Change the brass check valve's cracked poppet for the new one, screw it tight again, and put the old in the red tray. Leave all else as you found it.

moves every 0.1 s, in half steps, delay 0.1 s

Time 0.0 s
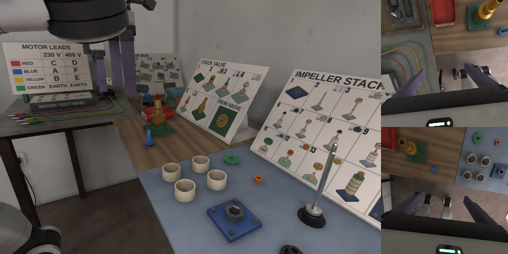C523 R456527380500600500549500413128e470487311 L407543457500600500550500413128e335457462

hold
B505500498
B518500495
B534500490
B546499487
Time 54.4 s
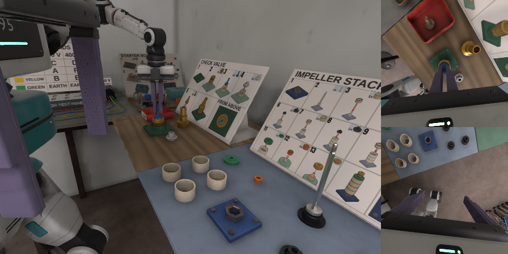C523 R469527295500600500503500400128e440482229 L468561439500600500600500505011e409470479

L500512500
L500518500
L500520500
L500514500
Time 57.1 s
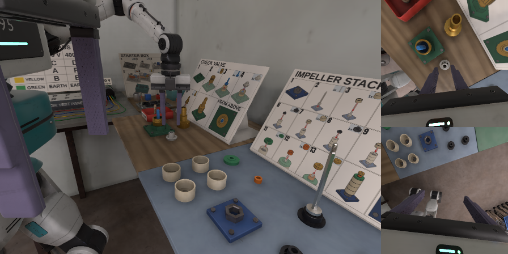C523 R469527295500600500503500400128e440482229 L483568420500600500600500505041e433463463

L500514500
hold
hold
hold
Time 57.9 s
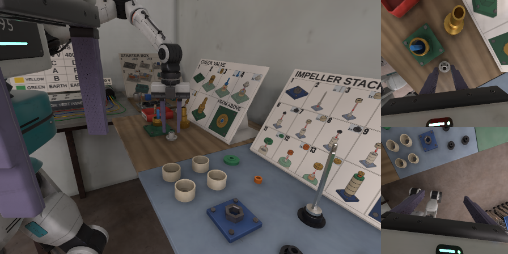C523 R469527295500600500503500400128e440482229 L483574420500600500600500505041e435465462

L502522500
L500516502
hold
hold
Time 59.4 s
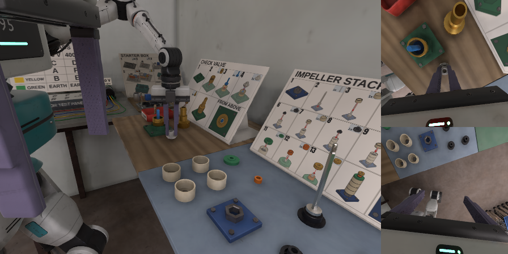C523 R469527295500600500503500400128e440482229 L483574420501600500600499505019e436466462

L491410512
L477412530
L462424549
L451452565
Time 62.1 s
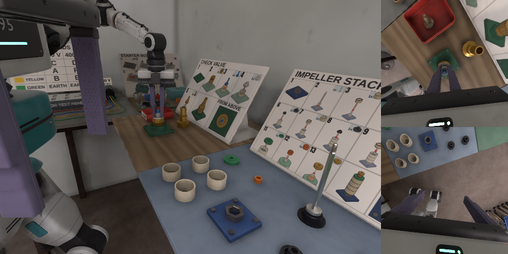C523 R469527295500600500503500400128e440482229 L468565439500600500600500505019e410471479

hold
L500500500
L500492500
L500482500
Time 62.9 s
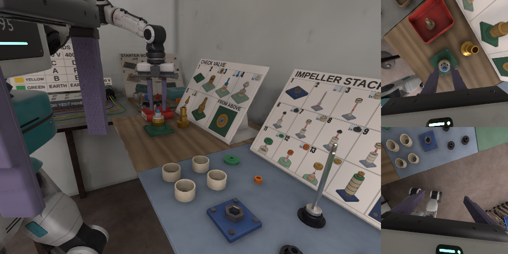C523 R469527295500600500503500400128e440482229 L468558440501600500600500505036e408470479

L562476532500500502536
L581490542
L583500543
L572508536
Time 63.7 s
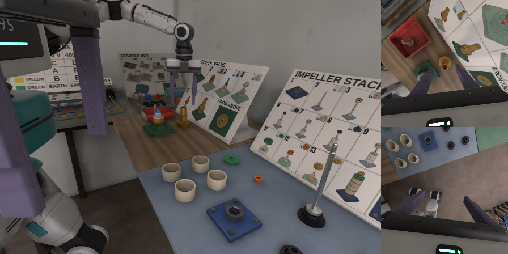C523 R469527295500600500503500400128e440482229 L492556452499600499600501505072e423466471

hold
hold
L498508500
L500518500
L500536500
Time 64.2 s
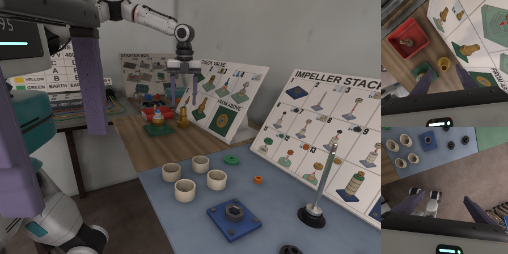C523 R469527295500600500503500400128e440482229 L493557452500600500600500505072e424467471

L500552500
L500564500
L500568500
L500562500
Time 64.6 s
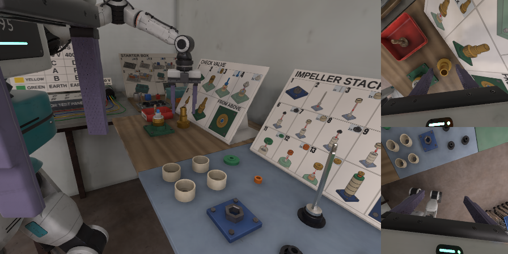C523 R469527295500600500503500400128e440482229 L493568452499600500600501505072e427470471

L500550500500500498500
L500534500
L500520500e510498492
L500510500
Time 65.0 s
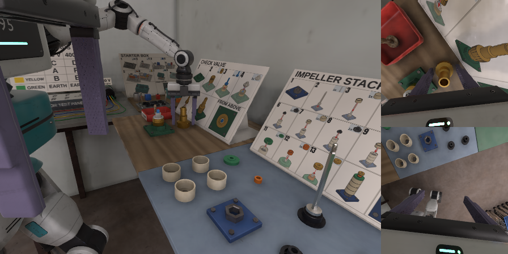C523 R469527295500600500503500400128e440482229 L493579452500600500600500505072e430474470

hold
hold
L500500500500500500469
L500500500
hold
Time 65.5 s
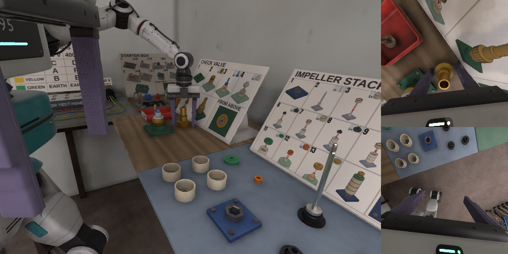C523 R469527295500600500503500400128e440482229 L493580452500600500600500505072e431473469

hold
hold
hold
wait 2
L500478500
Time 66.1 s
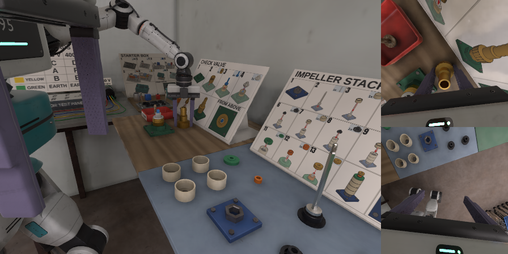C523 R469527295500600500503500400128e440482229 L493580452500600500600500505055e431473469

L500454500500498500500
L497426497500490500500
L487410493500480500500
L469408483500474500500
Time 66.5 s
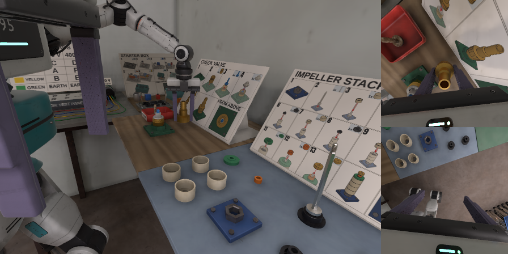C523 R469527295500600500503500400128e440482229 L492572452500600500600500508055e428470470

L449420472500472500500
L433444462500474502500
L421470458500474502500
L425492461500474502500
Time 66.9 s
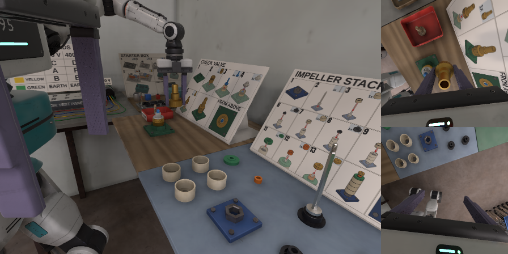C523 R469527295500600500503500400128e440482229 L482555447501600500596499528055e416462473

L439502468500474502500
L460510479500472502500
L478512489500474502500
L491508496500486502500
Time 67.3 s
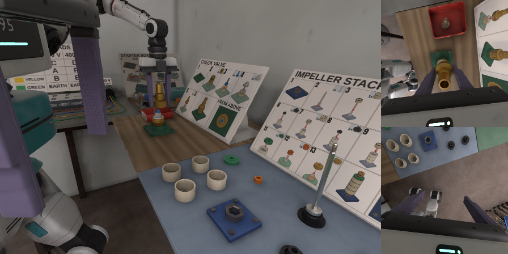C523 R469527295500600500503500400128e440482229 L469555440501600500588499547055e408461475

L498502498500496500500
hold
hold
hold
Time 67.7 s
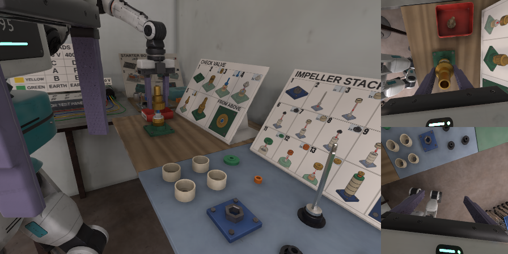C523 R469527295500600500503500400128e440482229 L468556439500600500585500553055e408460475

L500504500
L500512500
L498526500
L498538500
L500538500
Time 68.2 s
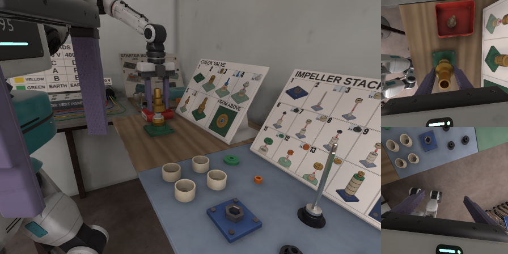C523 R469527295500600500503500400128e440482229 L468560439500600500585500553055e409461475

L500530500
L500520500
L500514500
hold
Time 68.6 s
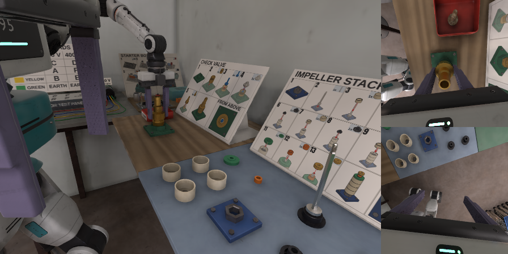C523 R469527295500600500503500400128e440482229 L468567439500600500585500553055e412463475

L500500500
hold
hold
L500500500500532500500
L500500500500568500500
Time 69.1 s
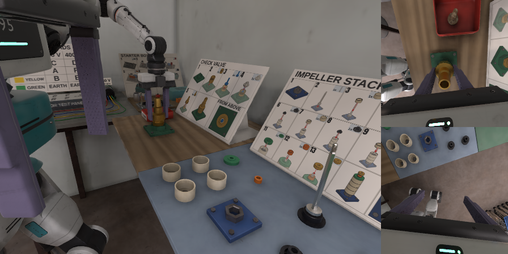C523 R469527295500600500503500400128e440482229 L468568439500600500587500550055e413463475

L500500500500590500500
L500500500500602500500
L500500500500608500500
L500500500500610500500
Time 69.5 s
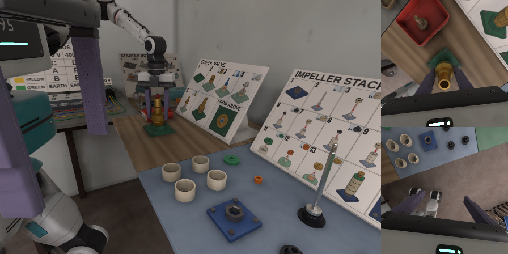C523 R469527295500600500503500400128e440482229 L468568439500600500598500482055e412466476

L500500500500610500500
L500500500500608500500
L500500500500608500500
L500500500500610500500
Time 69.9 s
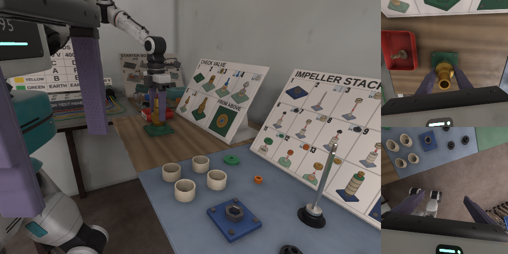C523 R469527295500600500503500400128e440482229 L468568439500600500553500415055e411469478

L500500500500610500500
L500500500500610500500e499516506
L500500500500610500500
L500500500500608500500
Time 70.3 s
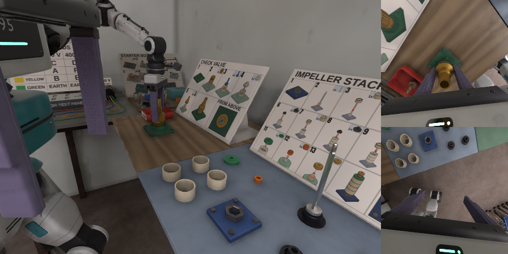C523 R469527295500600500503500400128e440482229 L468568439500600500472500404055e411471479

L500500500500608500500
L500500500500610500500
L500500500500610500500
L500500500500608500500
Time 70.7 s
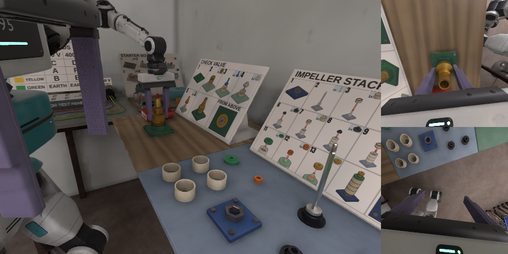C523 R469527295500600500503500400128e440482229 L468568439500600500410500456055e410473480

L500500500500608500500
L500500500500610500500e499510504
L500500500500610500500
L500500500500610500500
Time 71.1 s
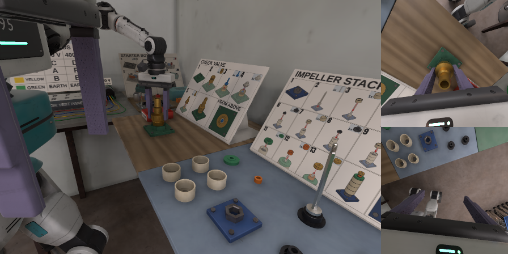C523 R469527295500600500503500400128e440482229 L468568439500600500407500536055e410474480

L500500500500610500500
L500500500500608500500
L500500500500608500500e500510502
L500500500500606500500
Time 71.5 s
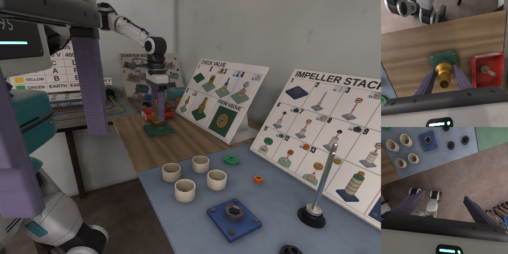C523 R469527295500600500503500400128e440481229 L468568439500600500464500593055e410475480

L500500500500590500500
L500502500500568500510
L500502500500538500500
hold
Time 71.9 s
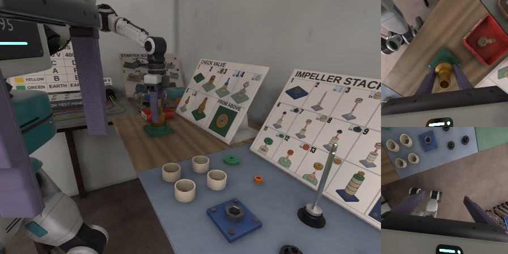C523 R469527295500600500503500400128e440482229 L468568439500600500524500597055e410476481

hold
L500500500500492500500
L500500500500460500500
L500500500500424500500
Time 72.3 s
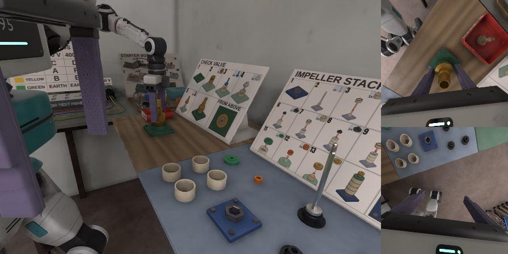C523 R469527295500600500503500400128e440482229 L468568439500600500520500598065e410476481

L500500500500404500500e500500500
L500500500500394500500
L500500500500390500500
L500498500500392500500
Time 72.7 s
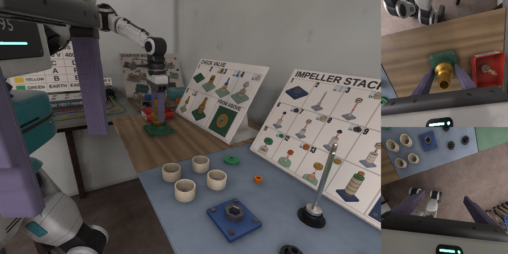C523 R469527295500600500503500400128e440482229 L468569439500600500448500585065e410476481

L500498500502392500500
L500500500502390500500e502496498
L500500500500390500500
L500500500500392500500
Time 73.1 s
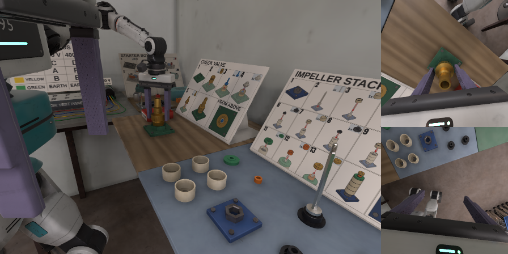C523 R469527295500600500503500400128e440482229 L468568439500600500402500519065e411474480

L500500500500392500500
L500500498500390500500
L500500500500390500500
L500500500500392500500e500498500
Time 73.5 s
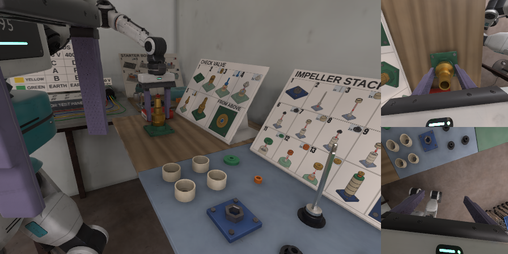C523 R469527295500600500503500400128e440482229 L468568439500600500420500440065e411473479

L500500500500392500500
L500500500500390500500
L500500500500390500500
L500498500500392500500
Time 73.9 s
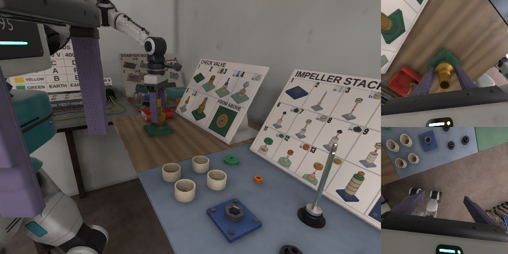C523 R469527295500600500503500400128e440482229 L468568439500600500490500400065e411471479

L498500500500392500500
L500500500500390500500
L500500500500390500500e503496497
L500500500500394500500
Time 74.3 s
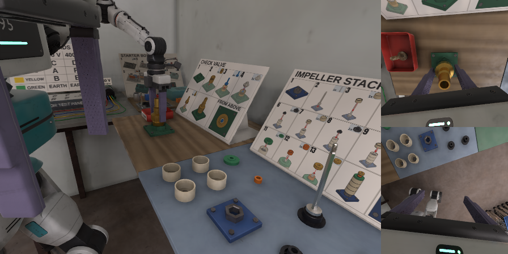C523 R469527295500600500503500400128e440482229 L468568439500600500567500426065e412469478

L500500500500402500500
L500498500500416500500
L500500500500450500500
hold
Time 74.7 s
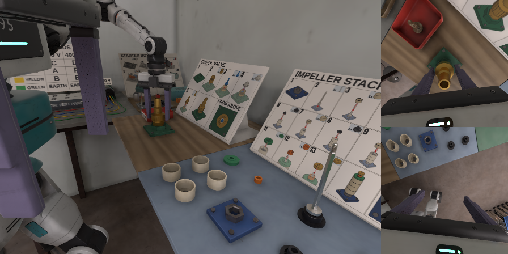C523 R469527295500600500503500400128e440482229 L468568439500600500599500484065e412467477

hold
L500500500500500500476
hold
hold
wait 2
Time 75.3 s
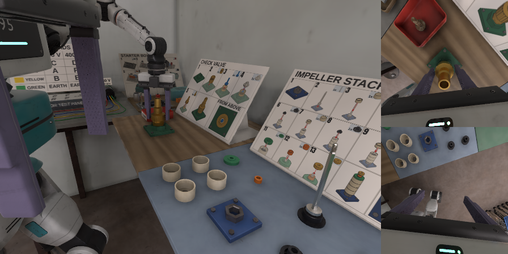C523 R469527295500600500503500400128e440482229 L468568439500600500599500487061e412467476

hold
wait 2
L500500500500540500500
L500500500500582500500
L500500500500600500500
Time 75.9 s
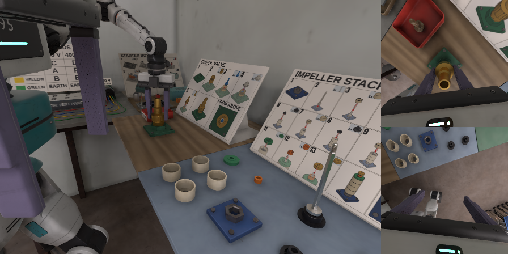C523 R469527295500600500503500400128e440482229 L468568439500600500597500475056e412467477

L500500500500606500500
L500500500500610500500
L500500500500610500500
L500500500500608500500
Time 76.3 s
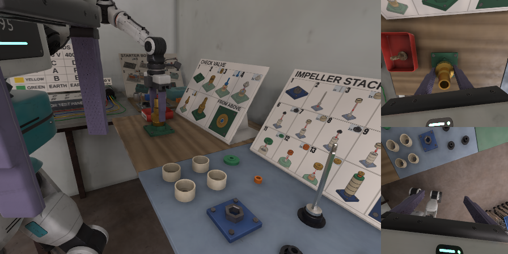C523 R469527295500600500503500400128e440482229 L468568439500600501550500414056e412469478

L500500500500608500500
L500500500500610500500
L500500500500610502500e499514506
L500500500500610502500
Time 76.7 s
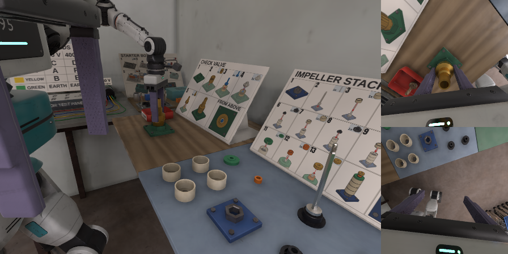C523 R469527295500600500503500400128e440482229 L468568439500600500470500405056e411471479

L500500500500610500500
L500500500500608500500
L500500500500608500500
L500500500500610500500
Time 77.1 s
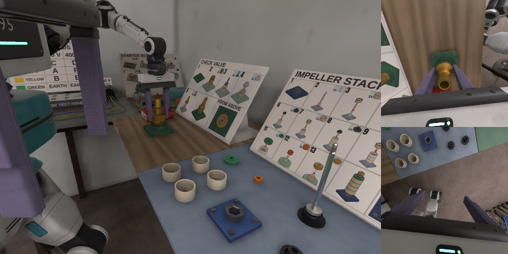C523 R469527295500600500503500400128e440482229 L468568439500600500409500458056e411473480

L500500500500610500500
L500500500500610500500e500510502
L500500500500610500500
L500500500500608500500
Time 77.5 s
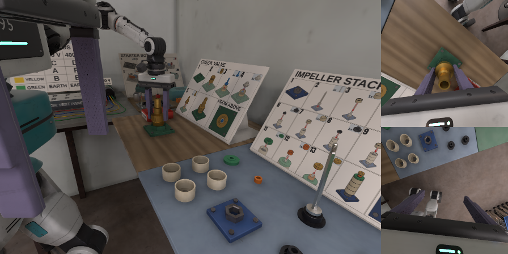C523 R469527295500600500503500400128e440482229 L468568439500600500408500539056e410475480

L500500500500608500500
L500500500502610500500
L500500500502608500500e502508502
L500500500500600500500
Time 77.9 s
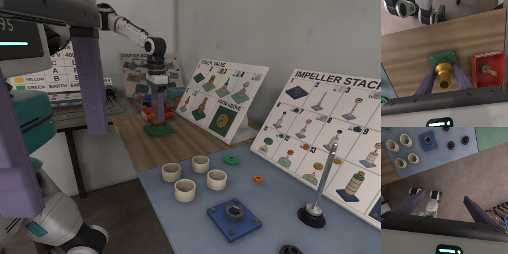C523 R469527295500600500503500400128e440482229 L468569439500600500467500594056e410475480

L500500500500586500510
L500500500502552500500
L500500500502518500500
hold
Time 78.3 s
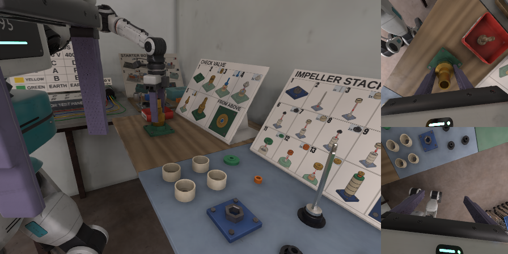C523 R469527295500600500503500400128e440482229 L468569439500600500526500596056e410477481

hold
hold
L500500500500494500500
L500500500500462500500
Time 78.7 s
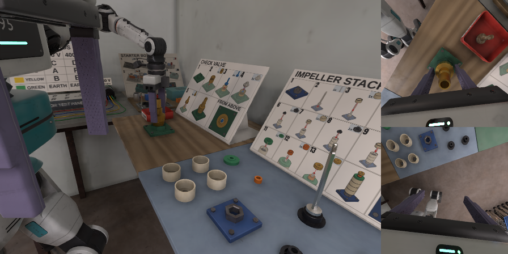C523 R469527295500600500503500400128e440482229 L468569439500600500527500596066e410476481

L500500500500424500500
L500500500500404500500
L500500500500394500500e500502500
L500500500500392500500
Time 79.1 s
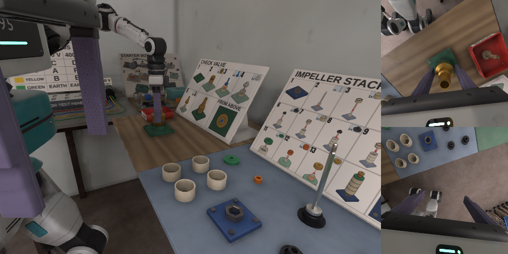C523 R469527295500600500503500400128e440482229 L468569439500600500480500598066e410476480

L500500500500392500500
L500500500500390500500
L500500500500390500500
L500500500500392500500
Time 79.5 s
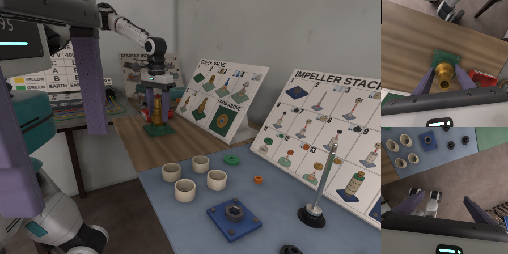C523 R469527295500600500503500400128e440482229 L468569439500600500414500551066e410475480

L500500500500392500500
L500500500500390500500e502498498
L500500500500390500500
L500500500500392500500
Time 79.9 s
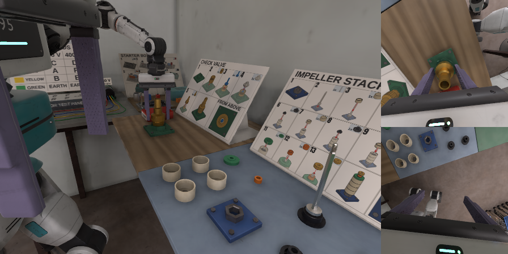C523 R469527295500600500503500400128e440481229 L468569439500600500404500470066e410474480

L500500500500392500500
L500500500500390500500
L500500500500390502500
L500498500500392500500e503496497
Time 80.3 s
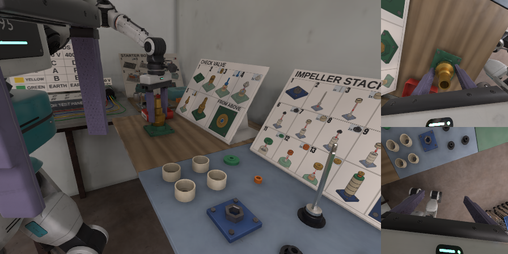C523 R469527295500600500503500400128e440481229 L468569439501600500458500409066e411472479

L500500500500392500500
L500500500500390500500
L500500500500390500500
L500500500500392500500
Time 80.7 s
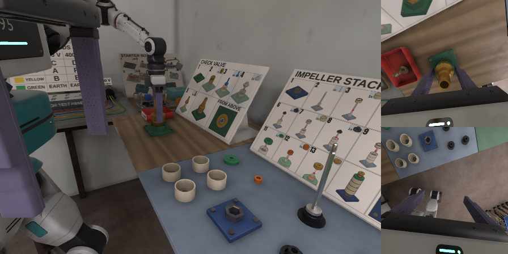C523 R469527295500600500503500400128e440482229 L468569439500600500538500408066e412470478

L498500500500394500500
L500500500500402500500
L500500500500418500500e500500500
L500500500500450500500
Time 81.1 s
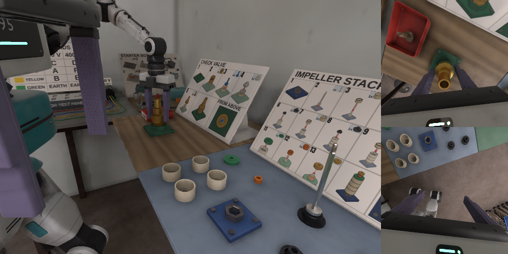C523 R469527295500600500503500400128e440482229 L468569439500600501593501463066e413467477

hold
hold
L500500500500502500476
hold
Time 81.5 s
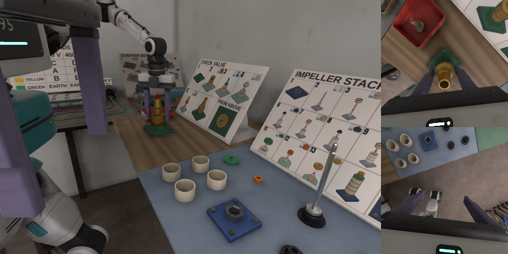C523 R469527295500600500503500400128e440482229 L468569439500600500599501484066e412468477

hold
hold
hold
hold
L500500500498538500500
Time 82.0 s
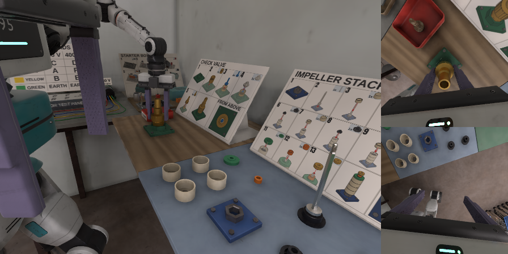C523 R469527295500600500503500400128e440482229 L468569439500600500599501483056e412468477

L500500500498578500500
L500500500500598500500
L500500500500606500500
L500500500500608500500
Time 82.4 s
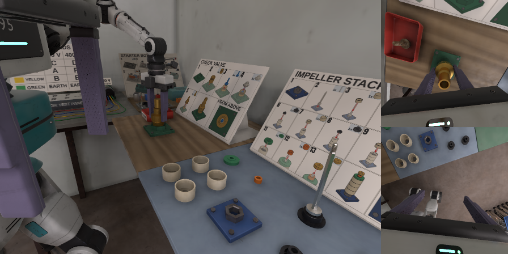C523 R469527295500600500503500400128e440482229 L468569439500600500573501432056e412469478

L500500500500610500500
L500500500500610500500
L500500500500608500500
L500500500500608500500
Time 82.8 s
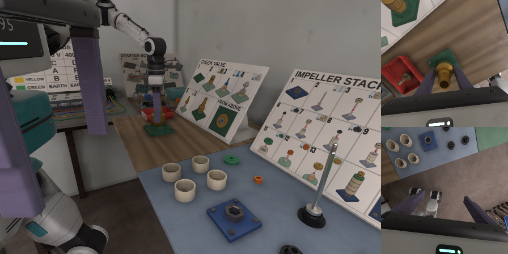C523 R469527295500600500503500400128e440482229 L468569439500600500499501400056e411471479

L500500500500610500500
L500500500500610500500
L500500500500610500500e499512504
L500500500500610500500
